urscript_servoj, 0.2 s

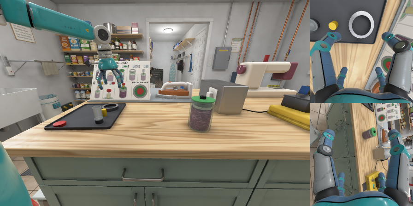R joints 32 61 10 118 -63 87 -128, 373 -255 312, 15 83 -54, 98 -6 19, 126, tips 0 -73 123, 72 0 123, 0 72 123, -72 0 123. L joints 49 100 -53 93 -83 76 103, 416 583 151, 14 6 -99, -7 100 6, 106, tips 0 60 123, 59 0 123, 0 -59 123, -59 0 123. Torso joints 501. Base. Head 40 19. Camera 147 60 236, 72 61 -33, 65 -76 0
servoj([0.5547, 1.0605, 0.1730, 2.0658, -1.0975, 1.5109, -2.2317]) # right
rq_move(0) # right
set_thumb([0.000, -0.073, 0.123]) # right
set_index([0.072, 0.000, 0.123]) # right
set_middle([0.000, 0.072, 0.123]) # right
set_ring([-0.072, 0.000, 0.123]) # right
servoj([0.8581, 1.7395, -0.9213, 1.6318, -1.4503, 1.3347, 1.7980]) # left
rq_move(41) # left
set_thumb([0.000, 0.060, 0.123]) # left
set_index([0.059, 0.000, 0.123]) # left
set_middle([0.000, -0.059, 0.123]) # left
set_ring([-0.059, 0.000, 0.123]) # left
set_torso([0.501])
set_base([0.000, 0.000, 0.0000])
set_head([0.7055, 0.3378])

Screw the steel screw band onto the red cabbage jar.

servoj([0.5468, 1.0570, 0.1722, 2.0672, -1.1020, 1.5095, -2.2377]) # right
servoj([0.8433, 1.6758, -0.9762, 1.4587, -1.4043, 1.3753, 1.6601]) # left
rq_move(40) # left
set_index([0.060, 0.000, 0.124]) # left
set_middle([0.000, -0.060, 0.123]) # left
set_torso([0.504])
set_head([0.7037, 0.3376])
